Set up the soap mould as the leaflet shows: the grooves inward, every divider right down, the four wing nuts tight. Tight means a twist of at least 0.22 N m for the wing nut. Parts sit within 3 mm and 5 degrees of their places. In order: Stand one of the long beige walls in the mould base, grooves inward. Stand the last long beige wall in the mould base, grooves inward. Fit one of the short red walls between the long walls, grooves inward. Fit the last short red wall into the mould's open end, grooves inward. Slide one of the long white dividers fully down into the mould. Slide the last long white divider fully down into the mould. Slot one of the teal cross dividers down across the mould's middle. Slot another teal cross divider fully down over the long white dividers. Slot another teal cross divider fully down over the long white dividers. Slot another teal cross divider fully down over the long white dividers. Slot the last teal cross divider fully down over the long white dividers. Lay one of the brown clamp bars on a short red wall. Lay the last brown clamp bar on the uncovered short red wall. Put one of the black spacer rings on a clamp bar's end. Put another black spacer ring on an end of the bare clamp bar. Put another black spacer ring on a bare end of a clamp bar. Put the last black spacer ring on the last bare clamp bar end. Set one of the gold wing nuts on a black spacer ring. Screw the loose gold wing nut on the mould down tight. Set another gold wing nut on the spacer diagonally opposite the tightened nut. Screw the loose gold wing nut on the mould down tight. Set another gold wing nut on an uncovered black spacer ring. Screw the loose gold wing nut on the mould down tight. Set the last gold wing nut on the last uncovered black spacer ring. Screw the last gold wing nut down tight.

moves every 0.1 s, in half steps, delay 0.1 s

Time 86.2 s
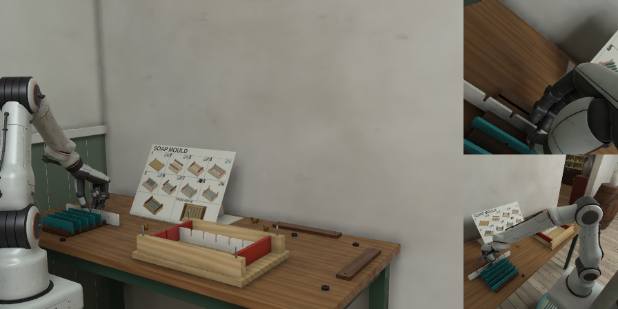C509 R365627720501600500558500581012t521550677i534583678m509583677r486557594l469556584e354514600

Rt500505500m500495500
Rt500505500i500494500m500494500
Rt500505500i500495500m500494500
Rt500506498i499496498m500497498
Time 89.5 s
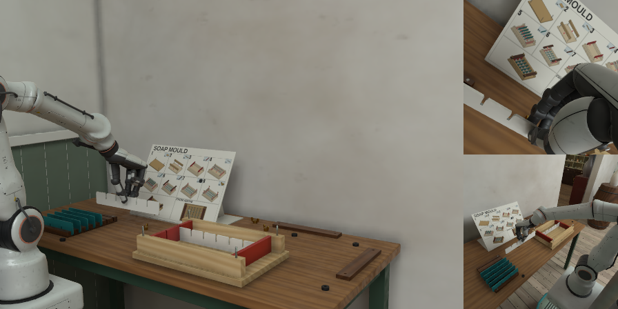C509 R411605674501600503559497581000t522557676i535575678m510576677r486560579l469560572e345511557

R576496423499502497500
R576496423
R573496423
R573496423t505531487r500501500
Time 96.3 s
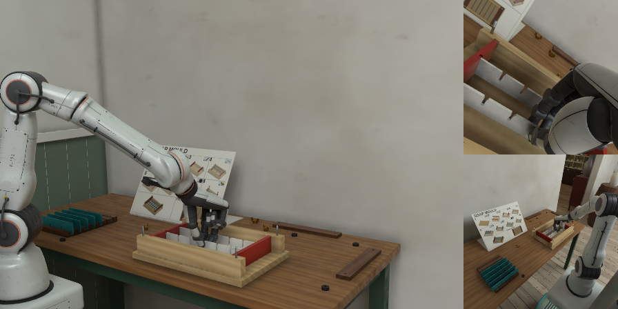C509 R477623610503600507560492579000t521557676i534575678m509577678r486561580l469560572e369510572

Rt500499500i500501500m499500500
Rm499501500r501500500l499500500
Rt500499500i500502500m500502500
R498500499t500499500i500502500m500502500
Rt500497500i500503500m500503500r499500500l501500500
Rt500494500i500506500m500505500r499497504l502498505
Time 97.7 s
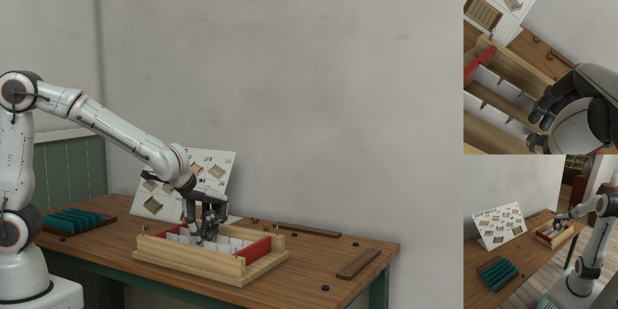C509 R476617610504600507560492579013t521549676i534583678m509584678r486557593l470555584e365510572

R439462558499498502500i500501500m500501500
R424488570499498502500
R420502572i500501500
R420506572499498502500
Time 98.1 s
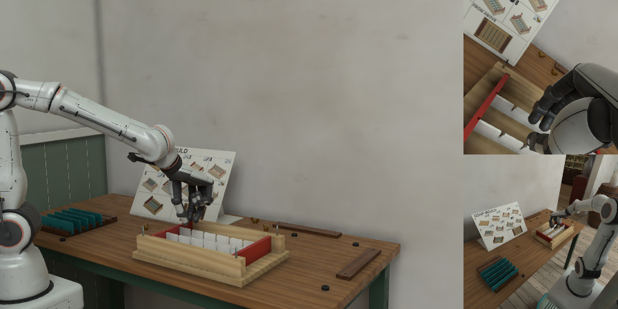C509 R463607621503600506560493580011t521550676i534583678m509583678r486557594l470555584e351509571

R422506573
R421504575
R422504573
R420504572
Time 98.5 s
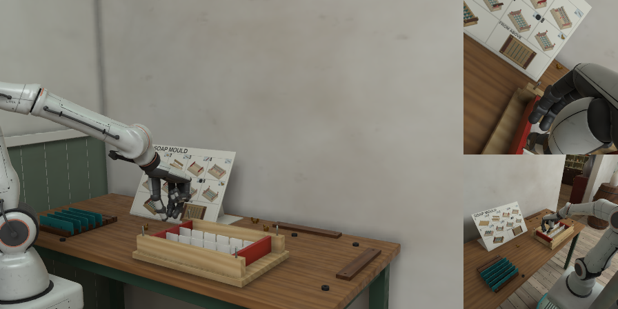C509 R446609637503600505560494580012t521550676i534583678m509584678r486557594l470555585e340511565

R420504572499498502500
R419506574
R422506573
R421506575
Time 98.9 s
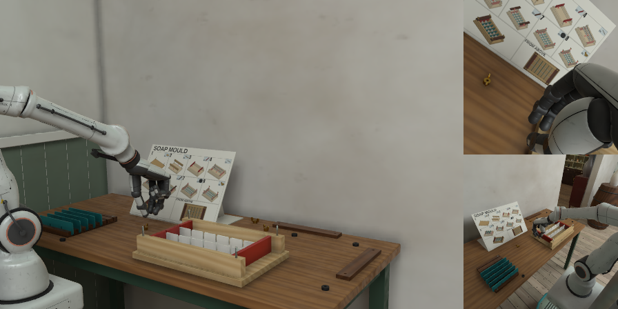C509 R426610655503600503559496580012t521550676i534583678m509584678r486557594l470555585e339512556

R421504575501498503500
R419506574
R420506572
R420506572502498504500
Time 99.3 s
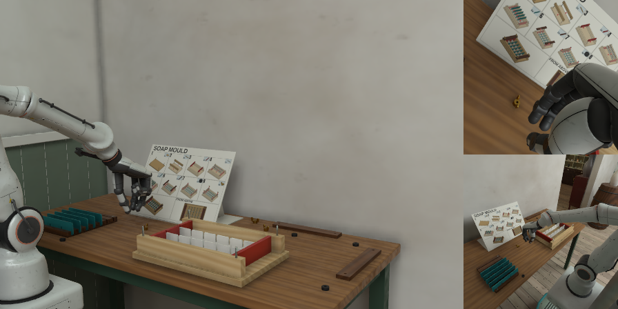C509 R411612668503600502559497581012t521550676i534583678m509584678r486557594l470555585e345511554

R419508574500498504500
R420508572
R420506572
R420506572
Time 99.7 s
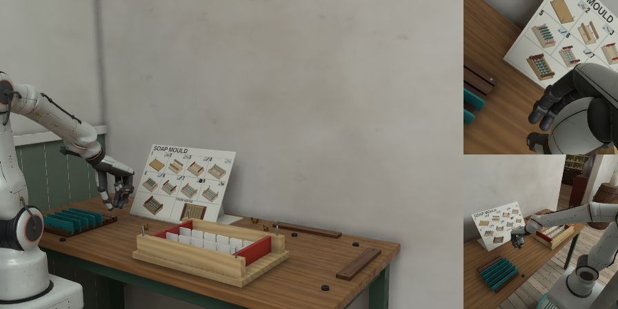C509 R391613686502600501559498581012t521550676i534583678m509584678r486557594l470555585e354509564

R423508572500498504500
R423508572
R423506572
R427504565501500503500
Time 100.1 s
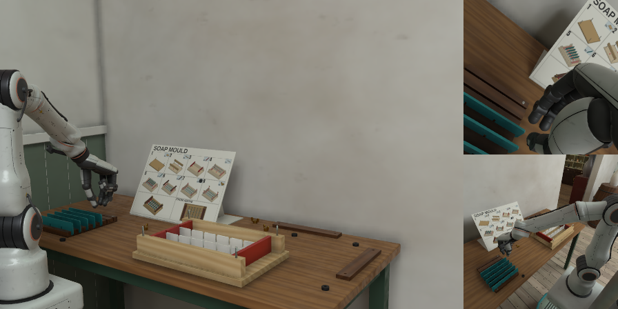C509 R376614700502600500558499581012t521550676i534583678m509584678r486557594l470555585e355509575

R434504558
R454510542501498503500
R475520524
R492518509
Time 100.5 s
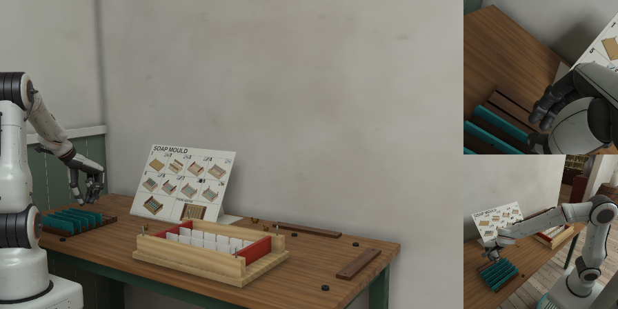C509 R361616713501600499558500581012t521550676i534583678m509584678r486557594l470555585e354511588

R499508502502500501500
hold
hold
hold
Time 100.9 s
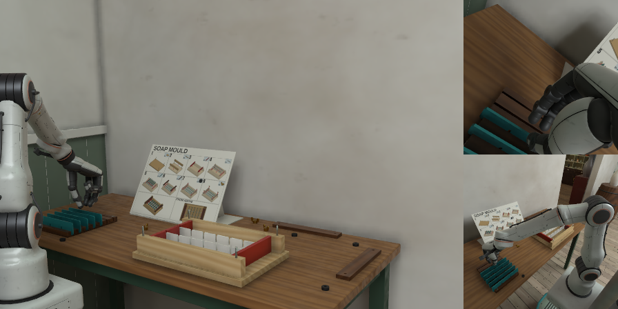C509 R360619714500600500558500581012t521550676i534583678m509584678r486557594l470555585e353511591

hold
R502498497
R503496495
hold
hold
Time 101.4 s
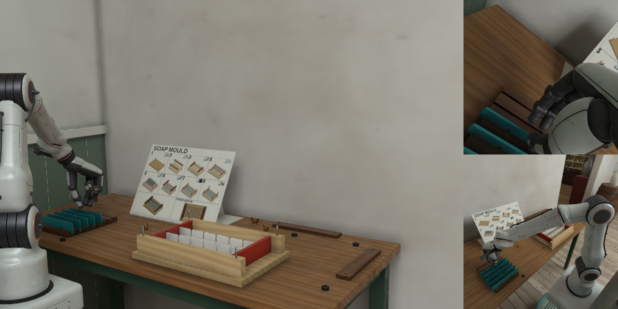C509 R360619714500600500558500581012t521550676i534583678m509584678r486557594l470555585e353511591

hold
R501510498
R501520498
R502526497
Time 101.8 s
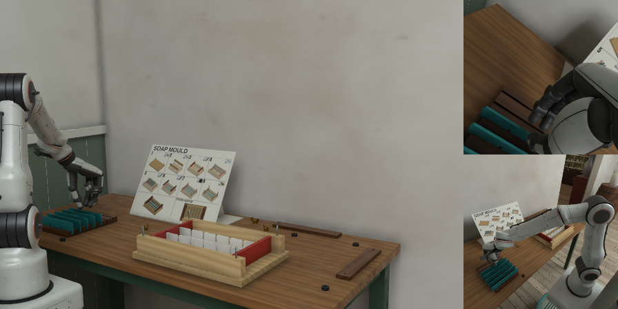C509 R360620714500600500558500581012t521550676i534583678m509584678r486557594l470555585e353511591

R500524496
R500524496
R501520498
R501510498
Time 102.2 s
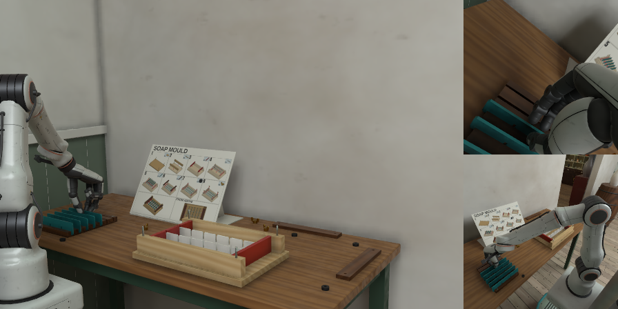C509 R360626714500600500558500582012t521550676i534583678m509584678r486557594l470555585e353512593

R501502498
hold
Rt500502500i500497500m500498500
Rt500504500i500495500m500495500
Ri500495500
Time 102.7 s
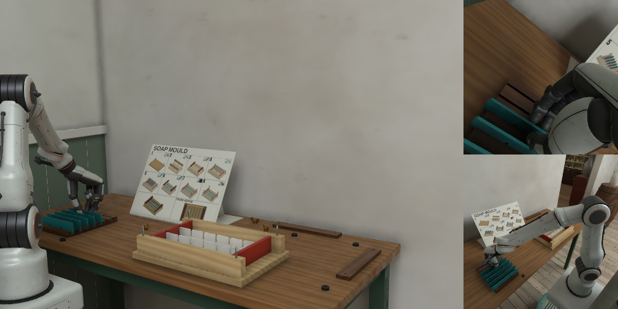C509 R360627714500600500558500581011t521550676i534583678m509583678r486557594l470555585e353512594

Rt500504500i500495500m500495500
Rt500503500i500495500m500495500
Rt500501500i500495500m500495500
Rt501505498i499497498m500498498r500500499
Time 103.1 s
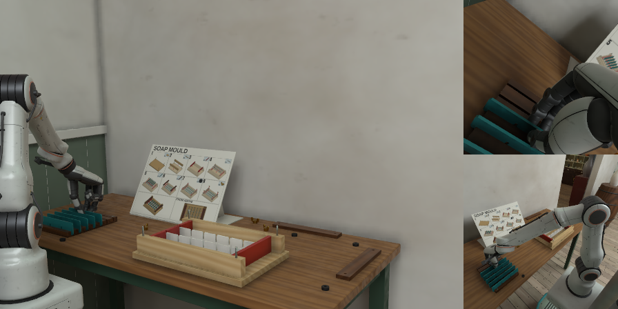C509 R360627714500600500558500581002t521554677i534577678m509577678r486557594l470555585e353512594

Rt502519493i498493496m499494496r500501496l501501497
Rt503531487i497488494m499489493r500500496l501501496
Rt504532487i496485494m499487493r500500496
R501494498t504530487m499486493r500500496l501501496
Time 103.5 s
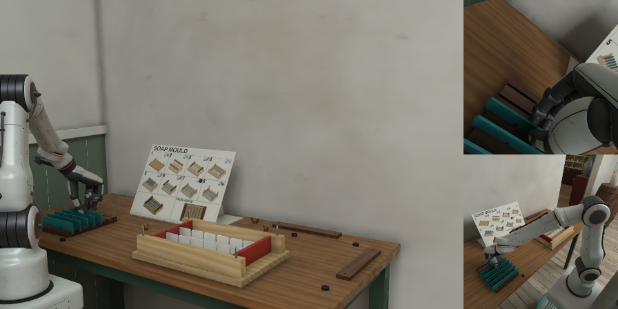C509 R360627714500600500558500581000t521556676i534576678m509576677r486557591l470556582e353512594

R501480498r500500496
R501462498r500501496l501501497
R501450498r500501496l500501497
R501446498
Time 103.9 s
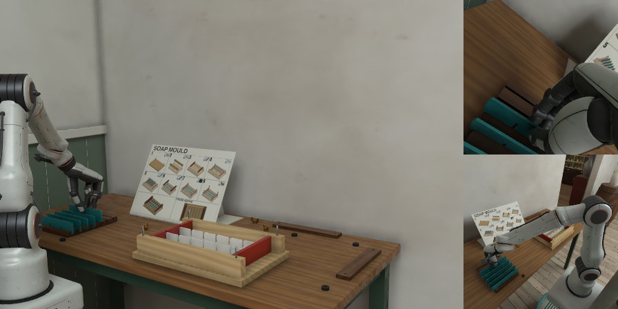C509 R360623714500600500558500581000t521557675i533576678m509576677r486557586l470557578e353512592

R501454498i497484493r499501496l500501497
R501466498
R501480498r499501497l500501497
hold
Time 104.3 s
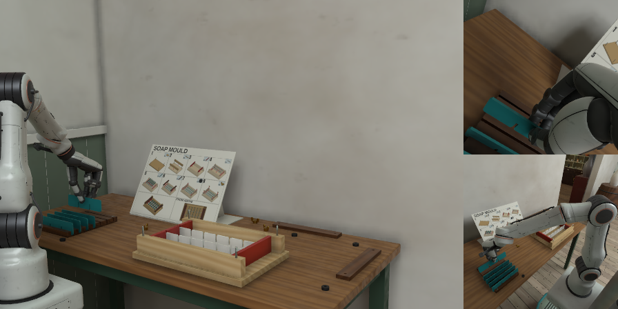C509 R360614714500600500558500581000t521557675i533576678m509576677r486558582l470558574e354511588

Rt503529488r500502498l500501499
hold
R503498495
R518494483500506500500
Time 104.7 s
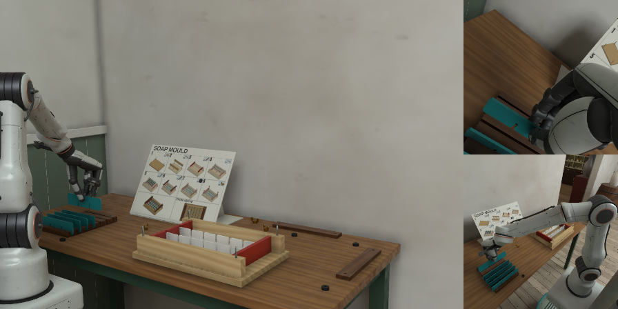C509 R360613714500600500558500581000t521557676i533576678m509576677r486560579l469560572e354511588

R537490469500514500500
R555488452501520498500
R570486440501526498500
R578484434501530498500
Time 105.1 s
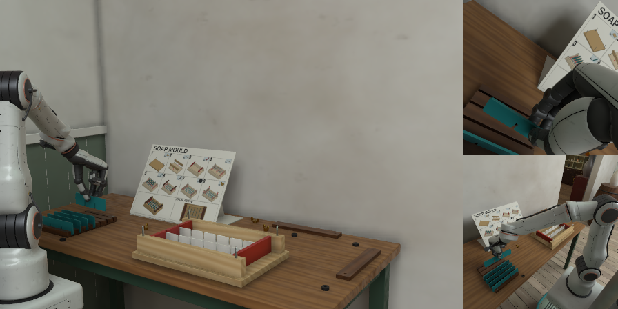C509 R370611706501600501567499574000t521557676i533576678m509576677r486560579l469560572e355510583

R582484432501530498500
R582482429499530497500
R582482429498532499500
R583482430498532499500
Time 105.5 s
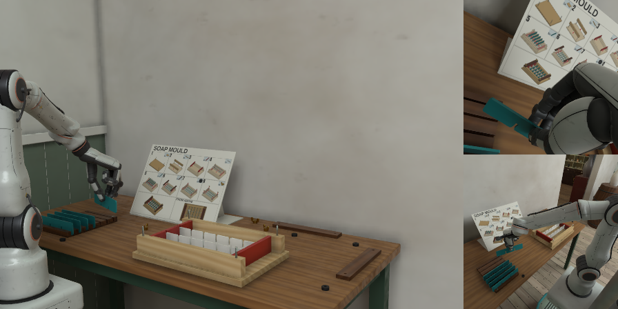C509 R387608692501600502582498557000t521557676i533576678m509576677r486560579l469560572e355509572

R582484432498532496500
R582484432498532496500
R583484430498532496500
R582484432498530496500
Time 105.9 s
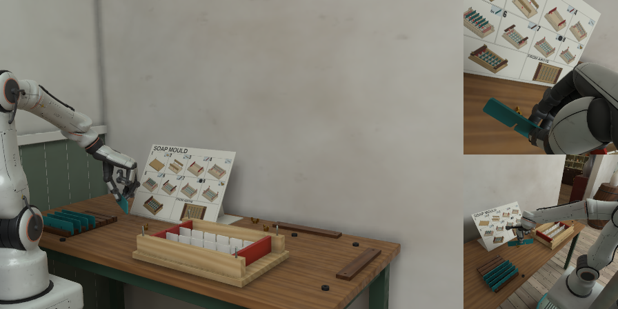C509 R405604677501600502593498536000t521557676i533576678m509576677r486560579l469560572e353509564

R582484432498530496500
R582482432498532496500
R583482430498532496500
R584482433498532496500
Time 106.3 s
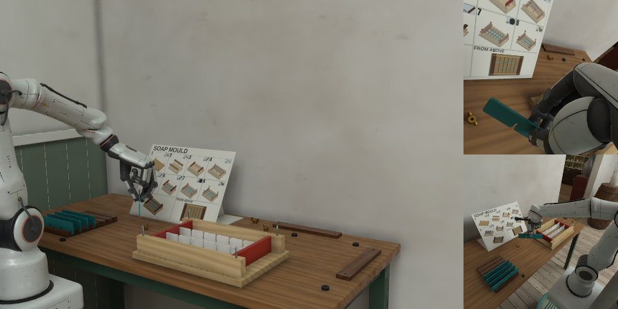C509 R423601663503600501599497513000t521557676i533576678m509576677r486560579l469560572e351510561

R582484432498532496500
R582484432498532496500
R583484430498532496500
R584482433498530496500
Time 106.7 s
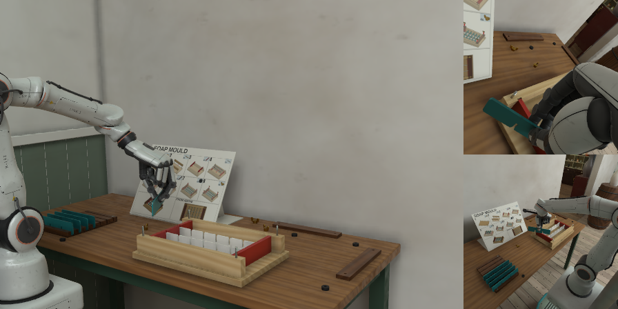C509 R441597648503600501599497490000t521557676i533576678m509576677r486560579l469560572e349510562

R582484432496532495500
R582484432496532495500
R582484432498532496500
R584484433498532496500
